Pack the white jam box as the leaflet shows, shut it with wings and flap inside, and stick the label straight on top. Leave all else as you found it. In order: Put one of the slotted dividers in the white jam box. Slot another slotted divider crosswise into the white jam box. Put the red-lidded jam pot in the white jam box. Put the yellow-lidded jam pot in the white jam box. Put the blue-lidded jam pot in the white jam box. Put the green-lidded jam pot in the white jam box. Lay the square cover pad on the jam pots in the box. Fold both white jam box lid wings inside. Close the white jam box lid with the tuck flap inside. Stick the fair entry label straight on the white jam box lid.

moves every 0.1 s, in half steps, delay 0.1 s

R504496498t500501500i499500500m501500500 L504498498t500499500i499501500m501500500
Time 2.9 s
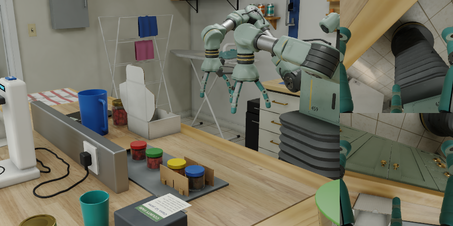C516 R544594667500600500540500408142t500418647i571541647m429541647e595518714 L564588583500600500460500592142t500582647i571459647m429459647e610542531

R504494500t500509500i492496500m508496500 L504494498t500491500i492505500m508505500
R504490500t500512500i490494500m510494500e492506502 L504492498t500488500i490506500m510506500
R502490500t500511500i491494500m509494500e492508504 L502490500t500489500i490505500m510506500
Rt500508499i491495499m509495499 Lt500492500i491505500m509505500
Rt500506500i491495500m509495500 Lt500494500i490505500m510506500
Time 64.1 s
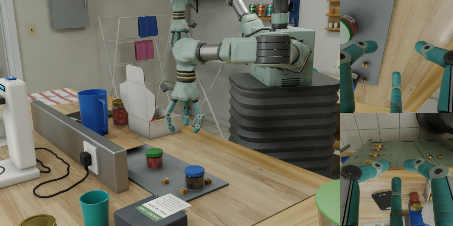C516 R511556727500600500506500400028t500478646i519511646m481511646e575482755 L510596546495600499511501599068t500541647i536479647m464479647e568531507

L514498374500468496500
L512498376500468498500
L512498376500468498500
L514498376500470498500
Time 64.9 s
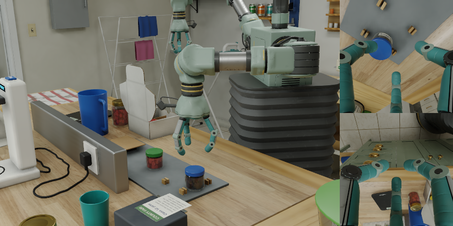C516 R511556727500600500506500400028t500478646i519511646m481511646e574482755 L514596500499600501471499596068t500541647i536479647m464479647e585536500

L507498462498490498500
hold
hold
hold
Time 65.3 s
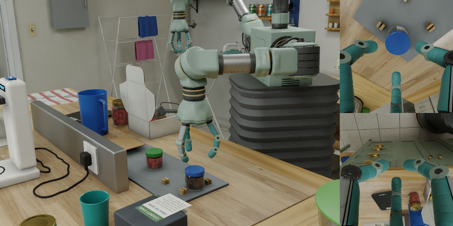C516 R511556727500600500506500400028t500478646i519511646m481511646e574482755 L515596493501600500465500594068t500541647i536479647m464479647e585537500

hold
hold
L502496504
L502494506
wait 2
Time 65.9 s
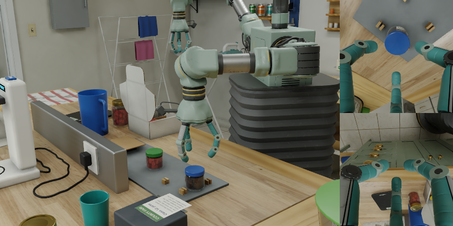C516 R511556727500600500506500400028t500478646i519511646m481511646e574482755 L515596493501600500465500594068t500541647i536479647m464479647e585536500

hold
L502516502
L500536502
L500548502
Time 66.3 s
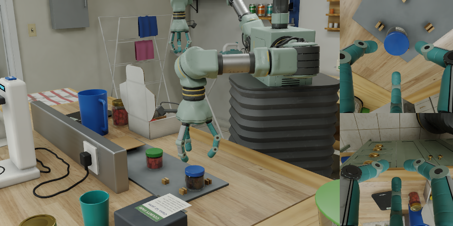C516 R511556727500600500506500400028t500478646i519511646m481511646e574482755 L515597493500600500465500594068t500541647i536479647m464479647e585537500

L500546502
L502540502500500502500
L502534502
L502520502
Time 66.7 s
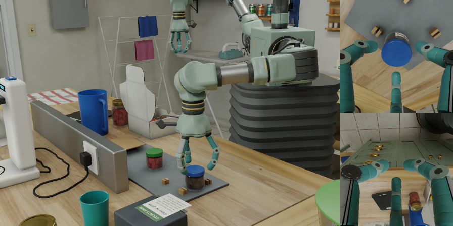C516 R511556727500600500506500400028t500478646i519511646m481511646e574482755 L514606493500600500465500594068t500541647i536479647m464479647e584540500

hold
hold
Lt500496500i496502500m504503500
Lt500489500i490506500m510506500
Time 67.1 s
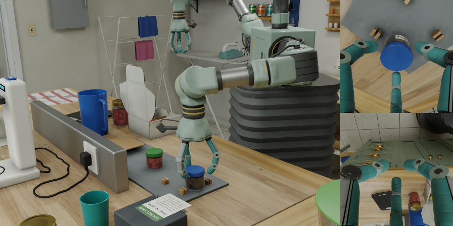C516 R511556727500600500506500400028t500478646i519511646m481511646e574482755 L514608493500600500465500594067t500541647i536479647m464479647e584541500

Lt500496499i495503499m505503499
Lt500498500i498501500m502501500
Lt500499500i499501500m501501500
Lt500494499i493504498m507504498
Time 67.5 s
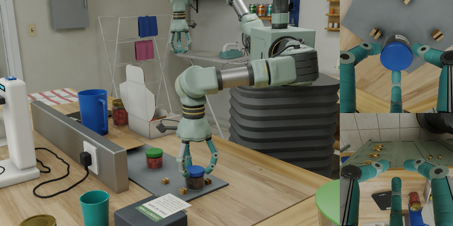C516 R511556727500600500506500400028t500478646i519511646m481511646e574482755 L514608493500600500465500594054t500535646i530483646m469482647e584541500

Lt500490497i488507496m513507496
Lt500499500i499500500m501501500
Lt500496499i495502499m505503498
Lt500492498i490505497m511507496
Lt500489497i486508495m514509495
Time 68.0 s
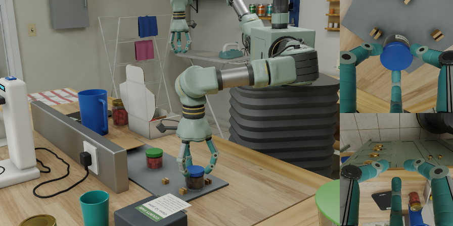C516 R511556727500600500506500400028t500478646i519511646m481511646e574482755 L514608493500600500465500594048t500532646i528484646m472483646e584541500

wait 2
L502454504i488507496e496482502
L502414508e498466504
L502394524
L503410546
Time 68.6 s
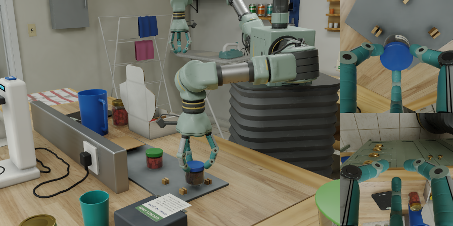C516 R511556727500600500506500400028t500478646i519511646m481511646e574482755 L514602494500600500465500594047t500532646i527485646m472484646e585538500

L503436576
L501462600
L500482618
L500490628
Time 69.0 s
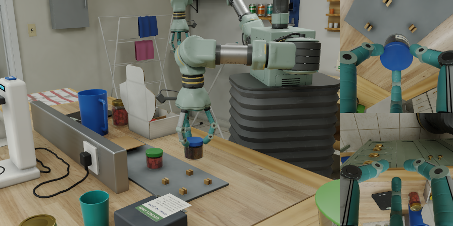C516 R511556727500600500506500400028t500478646i519511646m481511646e574482755 L514590505500600500465500594047t500532646i527485646m472484646e585534500

L500494632
L500494632
L502496632
L502496630e442480525
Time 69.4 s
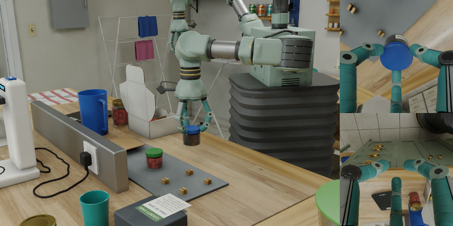C516 R511556727500600500506500400028t500478646i519511646m481511646e574482755 L514589528500600499465501594047t500532646i527485646m472484646e579532502

L502496630
L500494630
L502496630
L502496630
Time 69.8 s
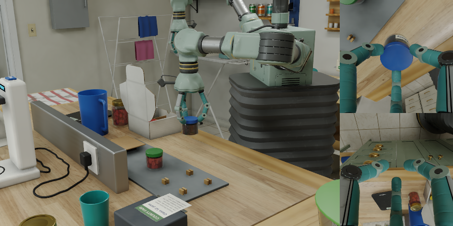C516 R511556727500600500506500400028t500478646i519511646m481511646e574482755 L514589552500600499465501594047t500532646i527485646m472484646e568529507

L502496630
L500496630
L498496630
L492496628
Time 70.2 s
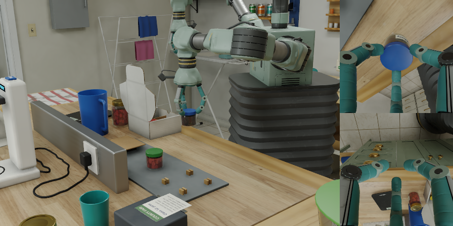C516 R511556727500600500506500400028t500478646i519511646m481511646e574482755 L514589576500600499465501594047t500532646i527485646m472484646e553527518

L480496622
L466496616
L449498609
L435498603i487506496
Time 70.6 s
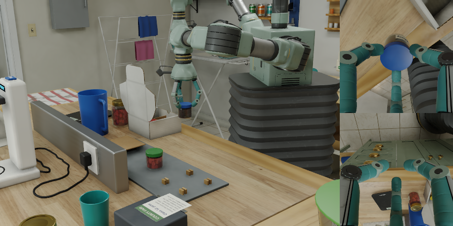C516 R511556727500600500506500400028t500478646i519511646m481511646e574482755 L510589598500600499465501594047t500532646i527485646m472484646e537525534

L431504593
L435508581
L447518563
L459524545
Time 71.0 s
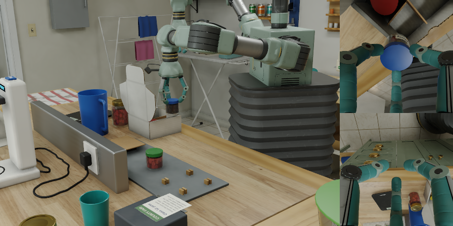C516 R511556727500600500506500400028t500478646i519511646m481511646e575482756 L498590616501600499465501594047t500532646i527485646m472484646e526526552

L478518524
L492508508
hold
hold
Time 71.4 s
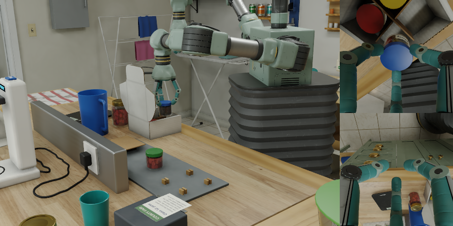C516 R511556727500600500506500400028t500478646i519511646m481511646e575482756 L492593623500600500465501594047t500532646i527485646m472484646e523528560

hold
hold
hold
L502498496
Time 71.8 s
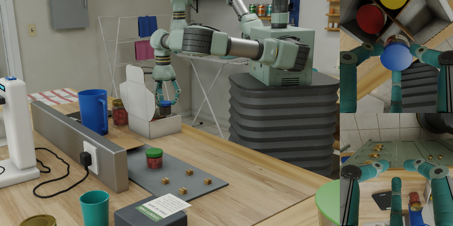C516 R511556727500600500506500400028t500478646i519511646m481511646e575482756 L492593623500600500465500594047t500532646i527485646m472484646e523528560

L502498494
hold
L504496496
hold
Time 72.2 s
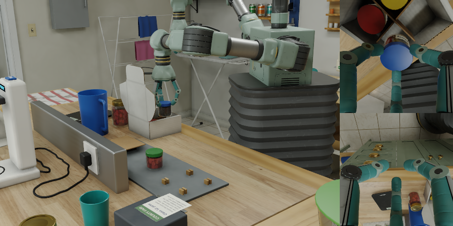C516 R511556727500600500506500400028t500478646i519511646m481511646e575482756 L492594622500600500465500594047t500532646i527485646m472484646e523529559

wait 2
L502508494
L502522492
L502538492
L502546496
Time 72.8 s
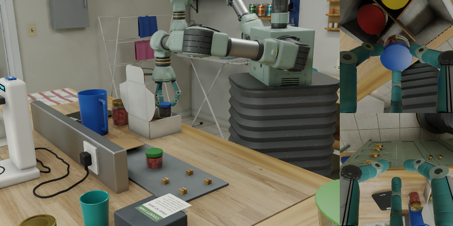C516 R511556727500600500506500400028t500478646i519511646m481511646e575482756 L492595622500600500465500594047t500532646i527485646m472484646e523530559

L502546498
L502538500
L502530500
L502524500t500492497i490505496m510506497
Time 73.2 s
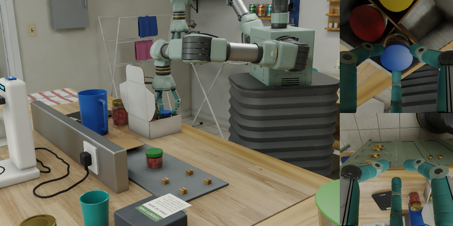C516 R511556727500600500506500400028t500478646i519511646m481511646e575482756 L492604621500600500465500594047t500532646i527485646m472484646e522535558

L502516500t500497499i497502499m503502499
Lt500501500i501500500m499500500
Lt500502500i502499500m498499500
Lt500503500i503498500m498499500
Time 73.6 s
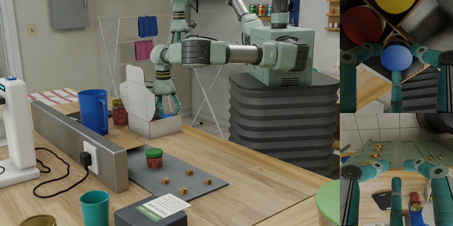C516 R511556727500600500506500400028t500478646i519511646m481511646e575482756 L492607622500600500465500594049t500533646i527484646m470483646e522537559

hold
Lt500502500
Lt500502500
Li502499500
Li502499501
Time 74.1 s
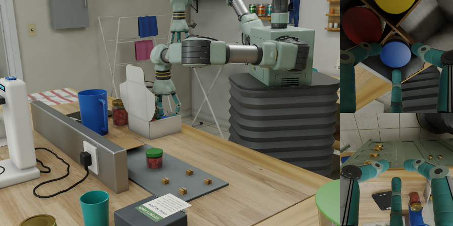C516 R511556727500600500506500400028t500478646i519511646m481511646e575482756 L492608622500600500465500594054t500536646i529483646m469482646e522537559

Lt500499500
Lt500499500
hold
hold
L510468488
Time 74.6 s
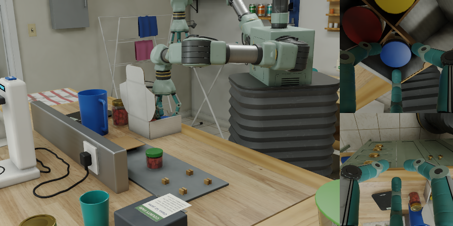C516 R511556727500600500506500400028t500478646i519511646m481511646e575482756 L492607622500600500465500594055t500536646i530483646m469482646e522537559

L518440478t500504500i506497500m497498500
L535430458t500506500i506497500m495497500
L551446445
L567468425
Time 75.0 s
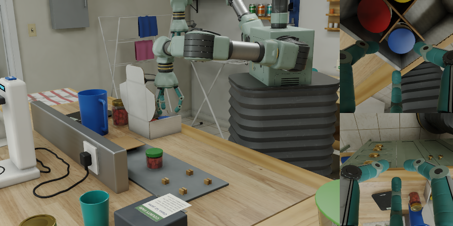C516 R511556727500600500506500400028t500478646i519511646m481511646e575482756 L496599617500600500465500594064t500540646i535480646m466481646e524532555

L575484415
L577494407
L573498407
L557498405
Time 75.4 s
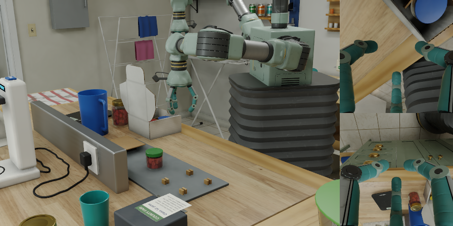C516 R511556727500600500506500400028t500478646i519511646m481511646e575482756 L508596602499600500465500594067t500542646i536479646m464480646e532530539

L537498402
L507496398
L483498394
L463498391
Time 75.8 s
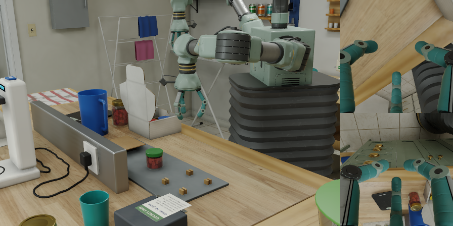C516 R511556727500600500506500400028t500478646i519511646m481511646e575482756 L514596584500600500465500594067t500542646i536479646m464480646e545530524

L453498391
L447498391
L445498391
L445498391
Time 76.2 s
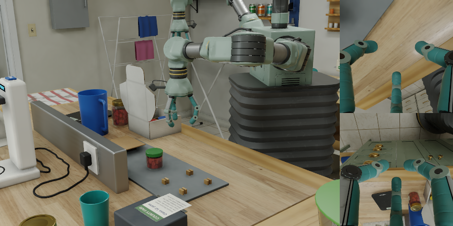C516 R511556727500600500506500400028t500478646i519511646m481511646e574482756 L505596564500600500465500594067t500542646i536479646m464480646e554531516

L445498391
L445498391
L447498391
L447496391
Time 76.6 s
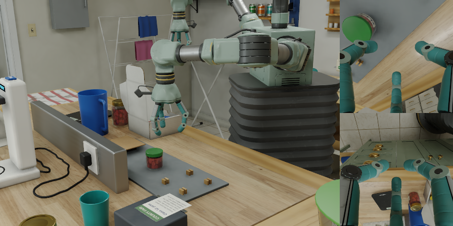C516 R511556727500600500506500400028t500478646i519511646m481511646e575482756 L494596544500600500465500594067t500542646i536479646m464480646e557531513

L451496397
L467496432
L484498468
hold
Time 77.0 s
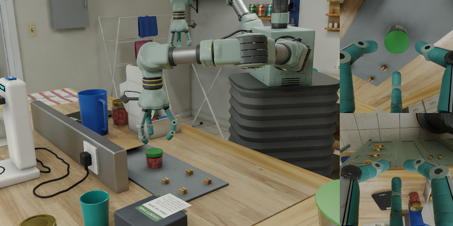C516 R511556727500600500506500400028t500478646i519511646m481511646e575482756 L486596528500600501465500594067t500542646i536479646m464480646e556532514

hold
hold
hold
hold
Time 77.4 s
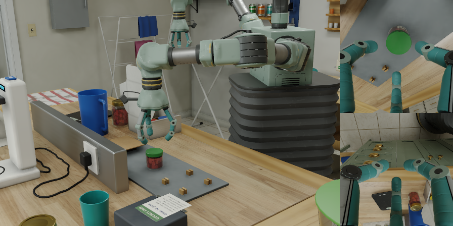C516 R511556727500600500506500400028t500478646i519511646m481511646e575482756 L486596528500600500465500594067t500542646i536479646m464480646e555532514

L502496502
L502496504
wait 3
L502518504
L500536504
